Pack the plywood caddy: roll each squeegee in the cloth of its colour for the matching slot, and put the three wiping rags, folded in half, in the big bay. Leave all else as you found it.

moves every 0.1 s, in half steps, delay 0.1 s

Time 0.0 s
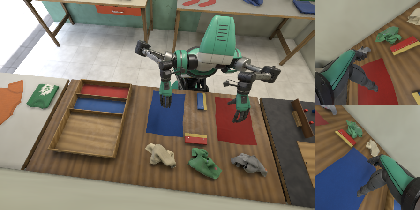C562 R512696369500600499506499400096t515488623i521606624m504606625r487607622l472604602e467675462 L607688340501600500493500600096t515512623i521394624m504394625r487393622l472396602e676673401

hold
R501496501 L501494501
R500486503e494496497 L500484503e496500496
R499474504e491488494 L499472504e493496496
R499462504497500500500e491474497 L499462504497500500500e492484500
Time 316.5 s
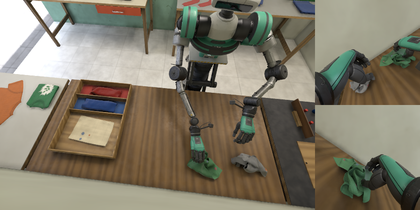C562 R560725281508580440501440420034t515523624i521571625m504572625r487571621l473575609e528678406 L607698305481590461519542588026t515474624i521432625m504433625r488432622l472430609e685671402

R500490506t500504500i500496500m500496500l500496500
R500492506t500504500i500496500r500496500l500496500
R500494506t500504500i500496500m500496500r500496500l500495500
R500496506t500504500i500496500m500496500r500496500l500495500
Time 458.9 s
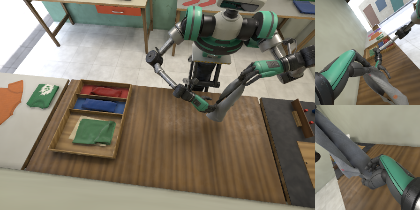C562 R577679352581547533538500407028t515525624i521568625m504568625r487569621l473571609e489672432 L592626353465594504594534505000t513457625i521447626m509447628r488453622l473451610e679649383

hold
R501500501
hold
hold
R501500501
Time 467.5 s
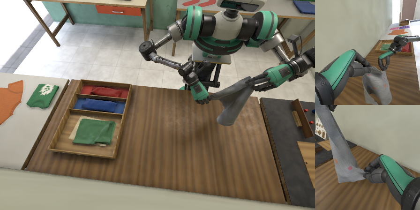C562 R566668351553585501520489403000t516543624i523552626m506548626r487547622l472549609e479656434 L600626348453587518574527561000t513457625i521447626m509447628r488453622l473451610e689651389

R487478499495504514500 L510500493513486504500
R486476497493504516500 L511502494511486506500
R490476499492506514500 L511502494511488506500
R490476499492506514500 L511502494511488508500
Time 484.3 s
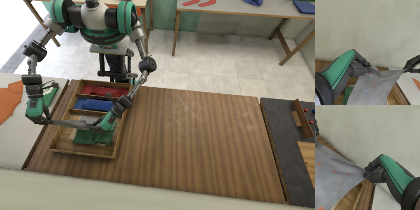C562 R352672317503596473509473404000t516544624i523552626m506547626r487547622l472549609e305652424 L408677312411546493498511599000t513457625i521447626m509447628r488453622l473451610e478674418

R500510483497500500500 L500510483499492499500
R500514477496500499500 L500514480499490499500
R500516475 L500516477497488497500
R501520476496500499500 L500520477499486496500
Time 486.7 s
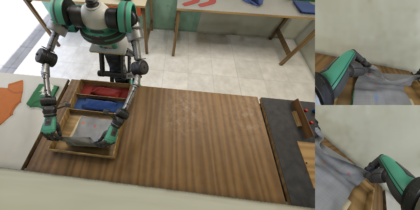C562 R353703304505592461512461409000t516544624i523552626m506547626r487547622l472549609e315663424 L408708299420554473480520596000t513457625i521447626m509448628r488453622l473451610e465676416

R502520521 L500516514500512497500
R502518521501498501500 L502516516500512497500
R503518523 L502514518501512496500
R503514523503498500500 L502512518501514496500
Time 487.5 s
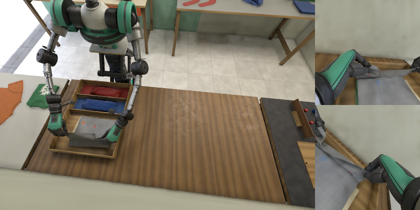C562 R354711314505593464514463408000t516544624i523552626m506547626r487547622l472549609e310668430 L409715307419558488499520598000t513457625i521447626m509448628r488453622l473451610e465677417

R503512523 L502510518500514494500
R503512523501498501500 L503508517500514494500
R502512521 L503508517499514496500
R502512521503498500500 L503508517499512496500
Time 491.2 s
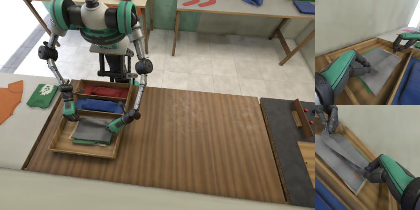C562 R358724342507594467519466408000t516544624i523552626m506547626r487547622l472549609e299677449 L413724333438574527558519579000t513456625i521447626m509447628r488453622l473451610e473677418

R502508518 L503504517497508497500
R502508518503500500500 L503506517497510497500
R503510517 L503506517499510496500
R504510516 L503506514499508496500
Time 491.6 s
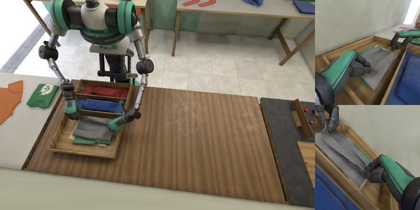C562 R358726346507595468519467407000t516544624i523552626m506547626r487547622l472549609e298678451 L414725337442576529563519575000t513456625i521447626m509447628r488453622l473451610e474677419

R504512513501500501500 L502508513497508497500
R502512510e497498500 L503508511
R502510507503500500500 L502506507499504499500
R501508504 L501504504499504499500
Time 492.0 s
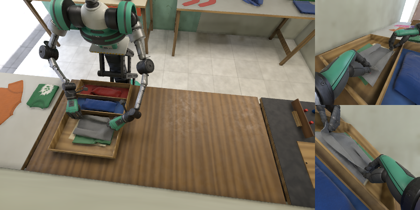C562 R359728348506595469519468407000t516544624i523552626m506547626r487547622l472549609e298678452 L414727339444577531566519573000t513456625i521447626m509447628r488453622l473451610e475678420

R501504501
hold
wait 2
R500494500 L500494500500498500500
R499488499 L500490497501496501500
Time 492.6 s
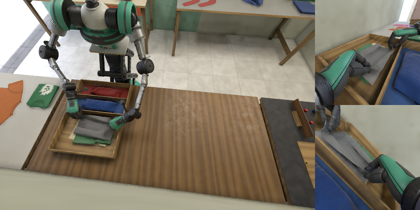C562 R359729348506595470519469407000t516544624i523552626m506547626r487547622l472549609e298678452 L414727339445577531567519572000t513456625i521447626m509447628r488453622l473451610e475678420

R499480496 L500484497503492503500
R498476493 L499480496503490506500
R497470492 L500474494503488506500
R497464492497502500500 L500470492503486506500
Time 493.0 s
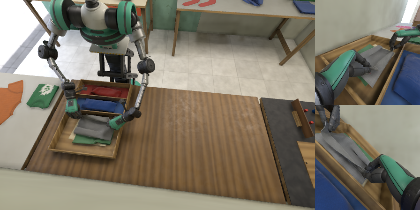C562 R359725347506595470519469407000t516544624i523552626m506547626r487547622l472549609e297676451 L414724339441576529562520576000t513456625i521447626m509447628r488453622l473451610e477678422

R497460489 L500468492504486504500
R497462489 L500468492506486506500
R497462486500502500500 L500468492504486507500
R497460486 L500468489504484507500
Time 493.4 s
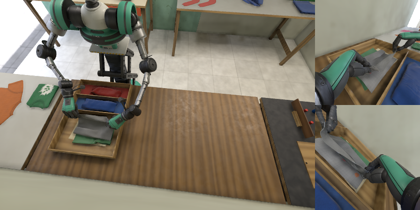C562 R358717345506595468518468407000t516544624i523552626m506547626r487547622l472549609e296674449 L413717336436572525554519582000t513456625i521447626m509447628r488453622l473451610e480679424

R498460484500502500500 L500468489506486508500
R498460484500502500500 L500468489506486508500
R500462483 L498468487506488508500
R498460482500502500500 L498468487506488508500
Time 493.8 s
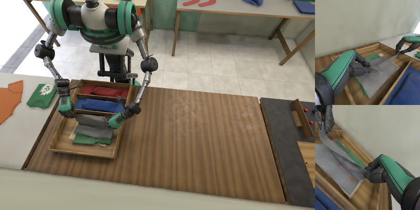C562 R358709342506595468516468407000t516544624i523552626m506547626r487547622l472549609e296672446 L413710334429568521544519588000t513456625i521447626m509447628r488453622l473451610e482679425

R497460480 L498466487506488508500e511492500
R497460480501504501500 L500468486506486506500
R497462480 L500468486504486507500
R498462479 L500468486506486508500
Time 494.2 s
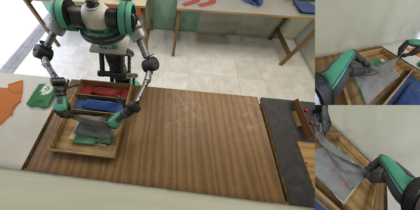C562 R357701338504595469514468406000t516544624i523552626m506547626r487547622l472549609e297669442 L413704331425563517535517592000t513456625i521447626m509447628r488453622l473451610e483677425

R497464477500502500500 L500468483506488508500
R497462477 L500468483506488508500
R497464477500502500500e505480477 L498470482506488508500
R498464476501502499500 L500470483504486507500
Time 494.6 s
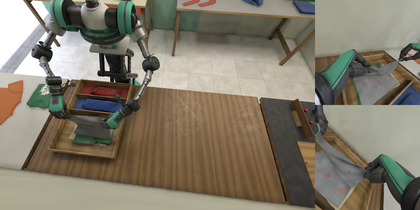C562 R357694333504595469513469406000t516544624i523552626m506547626r487547622l472549609e299666438 L412697327420558512525515596000t513456625i521447626m509447628r488453622l473451610e484677424

R498466476 L498470482503486506500
R498466476500502500500 L498472482502488507500
R498466476 L497470480502488507500
R498466473500502500500 L498470479502488507500
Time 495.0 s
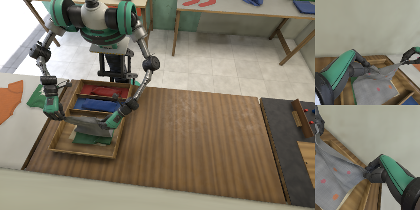C562 R356687328504595470512469406000t516544624i523552626m506547626r487547622l472549609e301663433 L412691323416554506516514598000t513456625i521447626m509447628r488453622l473451610e484676423

R497468472501504501500 L497470477502488507500
R497468472 L498472476502486507500
R495468470500502500500 L498472476503486508500
R495468470 L498472476502488507500
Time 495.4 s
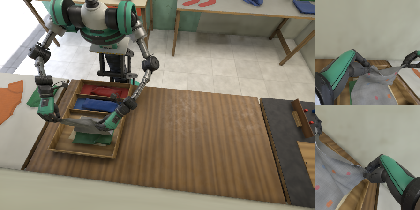C562 R355681323503595470511470405000t516544624i523552626m506547626r487547622l472549609e304660428 L411685318413550499506513599000t513457625i521447626m509447628r488453622l473451610e483674421

R497472475500502500500 L497474477503490506500
R498476479 L498480482501490504500
R498484484 L500486486501492504500
R498488487 L498490490
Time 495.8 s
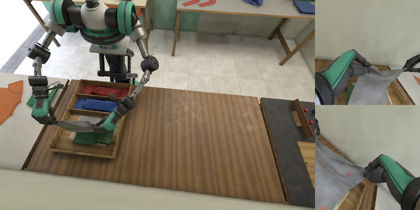C562 R355675317503596471510471405000t516544624i523552626m506547626r487547622l472549609e307657425 L411681313412546493498512599000t513457625i521447626m509447628r488453622l473451610e482673419

R498494493 L500494494501498501500
L499498499
R500498500
hold
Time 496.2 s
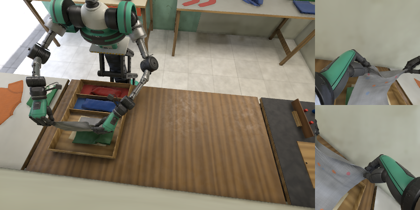C562 R355674316503596471510470405000t516544624i523552626m506547626r487547622l472549609e308656425 L410680312411546492497511599000t513457625i521447626m509447628r488453622l473451610e481673419

hold
hold
hold
hold
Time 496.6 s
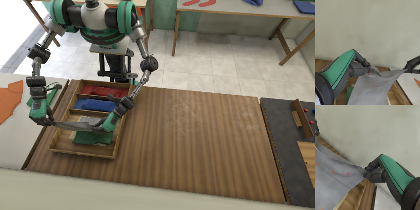C562 R355674316503595470510470405000t516544624i523552626m506547626r487547622l472549609e308656424 L410679312411546492497511599000t513457625i521447626m509447628r488453622l473451610e481673419

hold
hold
hold
R500502497 L500502497500498500500
R500506494 L500506494
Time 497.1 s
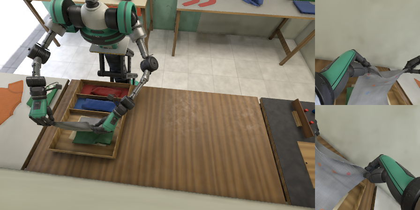C562 R355674316503595470510470405000t516544624i523552626m506547626r487547622l472549609e308656424 L410680312411546492497511599000t513457625i521447626m509447628r488453622l473451610e481673419

R498510490 L498510490499496499500
R498514487 L498514487499496499500
R500520486497500500500 L498520484500494497500
R500524486496500499500 L498524484500492497500
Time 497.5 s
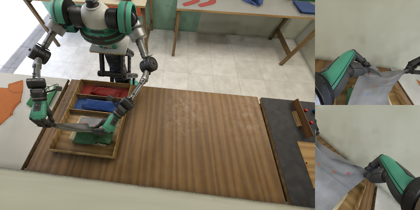C562 R354677314503595470510470405000t516544624i523552626m506547626r487547622l472549609e309657424 L410682310412546490495512599000t513457625i521447626m509447628r488453622l473451610e479673418

R498526487 L500524486499492496500
R498526490497502500500 L500526489497494497500
R500526494497500500500 L500526494497494497500
R501528499496500499500 L500528500500494497500
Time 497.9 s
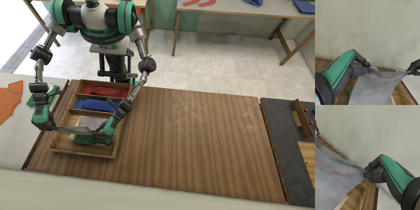C562 R354682311503595468509468406000t516544624i523552626m506547626r487547622l472549609e311659424 L410688307413548485490513599000t513457625i521447626m509447628r488453622l473451610e477674418

R501528501496498499500 L501528501500496497500
R501530504 L501530501500498497500
R500530503497498500500 L501532501500498497500
R501532504e494510509 L501530501499498496500
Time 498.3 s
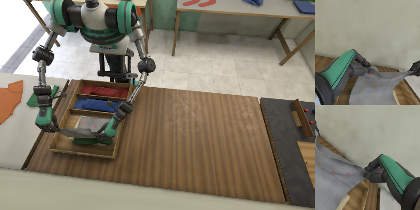C562 R355688311504594466510466406000t516544624i523552626m506547626r487547622l472549609e311662426 L410694307415550483488514598000t513457625i521447626m509447628r488453622l473451610e476676419

R500530506497498500500e494508509 L500528503499502496500
R502526507 L500526506499504496500
R502524513497500500500 L502524510500506497500
R502524518 L502526516500510497500
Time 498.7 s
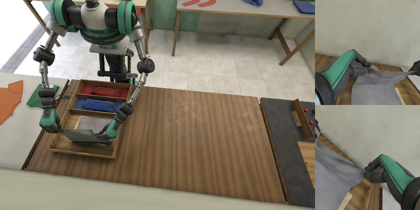C562 R355694312504594465511465407000t516544624i523552626m506547626r487547622l472549609e310664428 L410700308416552484490515598000t513457625i521447626m509447628r488453622l473451610e475677420

R502522521500498500500 L502522518499510496500
R503522523 L503520520499510496500
R502522524500498500500 L502520521499510496500
R502522524 L503518520499512496500
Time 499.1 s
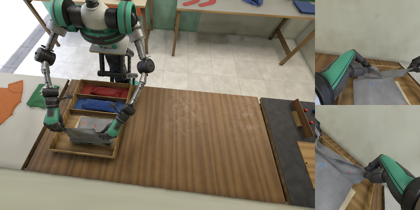C562 R355699317504593465512464407000t516544624i523552626m506547626r487547622l472549609e308667431 L411704312416554490498515599000t513457625i521447626m509447628r488453622l473451610e475678421

R502518521500498500500 L503516520499512496500
R502518521 L502516518499512496500
R502516521501498499500 L502518518499510496500
R502518521 L502516518499510496500
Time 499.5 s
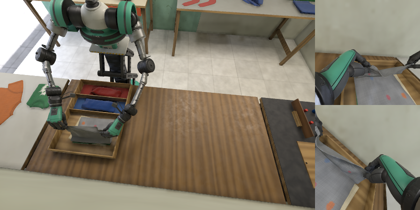C562 R356703321505593464513464408000t516544624i523552626m506547626r487547622l472549609e306670434 L411708316417556496506517598000t513456625i521447626m509447628r488453622l473451610e476679422

R503516520500498500500 L502514518498512493500
R503516520501498501500 L500514517498512493500e508496500
R503516520 L500514517497512494500
R503514520501498499500 L503514517499510496500
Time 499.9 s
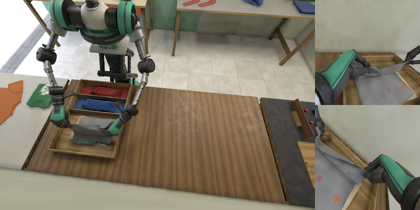C562 R356707325505594465514465407000t516544624i523552626m506547626r487547622l472549609e304671437 L412712320420560502515517597000t513456625i521447626m509447628r488453622l473451610e477679423

R502514521 L503512517499510496500
R500514520500498500500 L502512516497512494500
R502514518501498501500 L502512516497512494500
R503514517 L500510514499510496500
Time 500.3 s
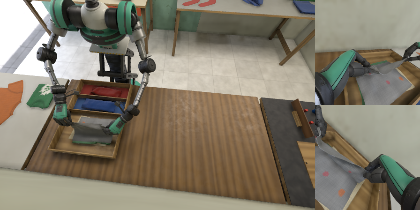C562 R356710329506594466515465407000t516544624i523552626m506547626r487547622l472549609e303673440 L412715323422562507523518596000t513456625i521447626m509447628r488453622l473451610e477680423

R503514517500498500500 L502510516499510496500
R502514518500498500500 L502510516497512494500
R502514518500496500500 L500510514497512494500
R500512517 L500510514497512494500
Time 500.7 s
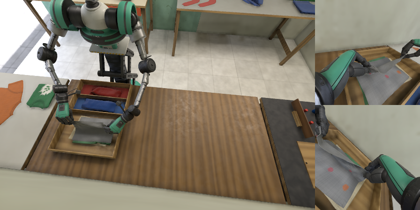C562 R357713333506594466516466407000t516544624i523552626m506547626r487547622l472549609e302674442 L413717326425565512531519593000t513456625i521447626m509447628r488453622l473451610e477680423

R500514517e492500509 L502510513499512496500
R503512517 L502510513499512496500
R504512516500498500500 L500508511499510496500
R502512516 L500508511497510494500
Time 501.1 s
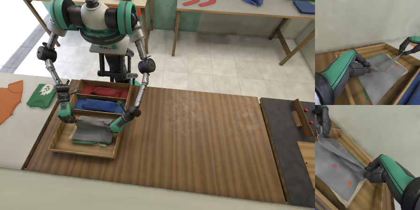C562 R358716336506594466517466408000t516544624i523552626m506547626r487547622l472549609e300675445 L413719329428568517539519590000t513456625i521447626m509447628r488453622l473451610e477679423

R502510513500498500500 L502506510497510494500
R502508510 L502506510499508496500
R502506507500498500500 L500504508500506497500
R500504506 L501502504500504497500
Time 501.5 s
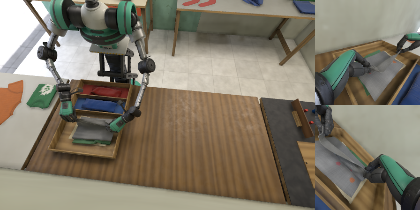C562 R358718338507594466518466408000t516544624i523552626m506547626r487547622l472549609e300675446 L413721331432570520545519587000t513456625i521447626m509447628r488453622l473451610e477679422

hold
R500500503 L500500500500502500500
hold
hold
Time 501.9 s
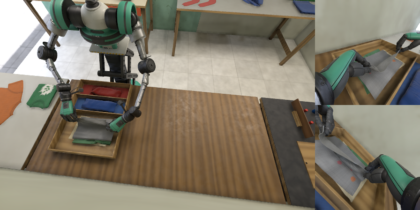C562 R358718339507594466519466408000t516544624i523552626m506547626r487547622l472549609e299675447 L413721332433571521547519586000t513456625i521447626m509447628r488453622l473451610e476678422

hold
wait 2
R501500501 L500500503499502499500
R501502504 L500500503499504499500
R500504506 L500502503499504499500
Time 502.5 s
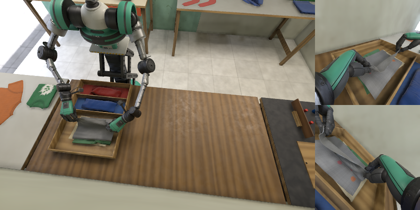C562 R358718339507594466519466408000t516544624i523552626m506547626r487547622l472549609e299676447 L413721332433571522548519586000t513456625i521447626m509447628r488453622l473451610e476678421

R500504506 L499502504499506499500
R502506507 L500502506497508497500
R503508508 L500502506497508497500
R500508508503500500500 L502504507500508497500
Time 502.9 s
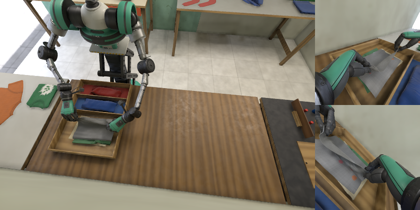C562 R358720341507594467519466408000t516544624i523552626m506547626r487547622l472549609e299676448 L414722333435572524552520583000t513456625i521447626m509447628r488453622l473451610e475678421

R500508508 L500506508500508497500
R500508508 L500506508499508496500
R503510508 L500504508497508497500
R503510508 L502504507497508497500
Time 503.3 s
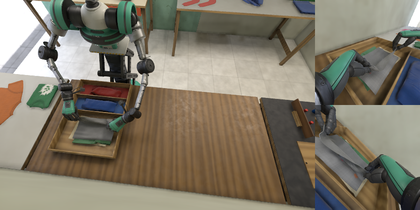C562 R358722342507594468519467408000t516544624i523552626m506547626r487547622l472549609e299677449 L414723335438574527557519580000t513456625i521447626m509447628r488453622l473451610e475677420

R502512510 L502504507497506497500
R502512510 L500506508499506496500
R502512510501500501500 L502508510500508497500
R502512510 L502506510499508499500
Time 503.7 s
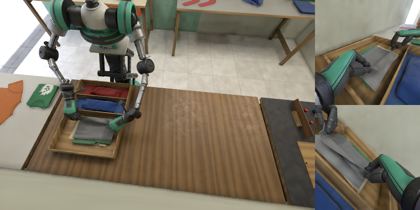C562 R359724344506594468519467407000t516544624i523552626m506547626r487547622l472549609e299678450 L414725336441576529562519577000t513456625i521447626m509447628r488453622l473451610e475677419

R502516510503500500500 L502508510497508497500
R502516510 L503508511497506497500
R502516510 L502508510497506497500
R503512508 L502506510499506499500
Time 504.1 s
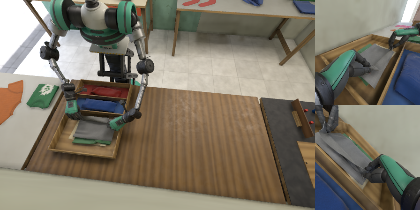C562 R359728346506595469519469407000t516544624i523552626m506547626r487547622l472549609e300679451 L415726339444577530565519573000t513456625i521447626m509447628r488453622l473451610e475677420

R503510506 L500504506499504499500
R501508504 L500502503
L500502503
L501500501500502500500
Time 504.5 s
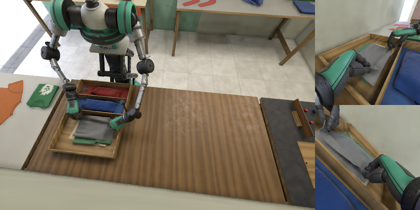C562 R359729347506595469519468407000t516544624i523552626m506547626r487547622l472549609e300680452 L415727340445577531567519572000t513456625i521447626m509447628r488453622l473451610e475678420

R500498500501500501500
hold
hold
hold
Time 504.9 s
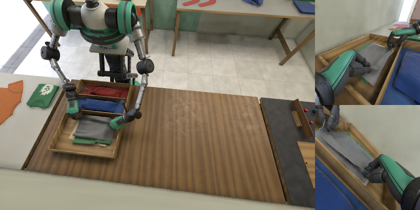C562 R359729347506595470519469407000t516544624i523552626m506547626r487547622l472549609e300680452 L415727340445577531567519571000t513456625i521447626m509447628r488453622l473451610e474677420

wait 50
Rt502527486i496483493m499493496r500502500l499502500 Lt506468485i498519491m496513493r499498500l499499500
Rt500510494i498498498m499504498r500508501l499507501 Lt503489495i499506497m496503496r499490501l498493501
Rt499489499i498510499m499513500r499520502l499518501 Lt503509499i500491500m498491498r500485500l498484500
Rt498481501i495516500m500516501r500515500l500520500 Lt503517500i500486500m499487498r500485500l499482500
Rt499478502i497515499m500514500r501508499l501514499 Lt504520499i500484500m499488498r501491499l501488499
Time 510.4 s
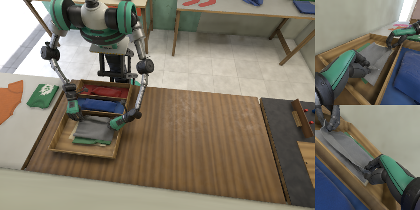C562 R359729347506595470519469407007t515537623i522560625m504558625r487563623l471564610e300680452 L415727340445577531567519571007t514462624i521441626m505440626r487440622l471437610e474677420

Rt500487501i498510500m500511500r501506499 Lt501514500i500491499r500492500l501493499
Rt500496500i499503500l501502500 Lt500505500i500497499m500497500r500495500
Rm500503500 Li500501500
Rt500501500 Li500501500
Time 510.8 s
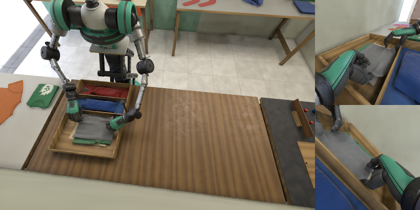C562 R359729347506595470519469407029t515525624i521569626m504569625r488569622l473571610e300680452 L415727340445577531567519571027t515475624i521432626m504432625r487432622l472430609e474677420

Lt500499500
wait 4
R500498503 L501498501
R500498506 L504496504
R499494507 L507492507499500499500
R499492510 L509488508
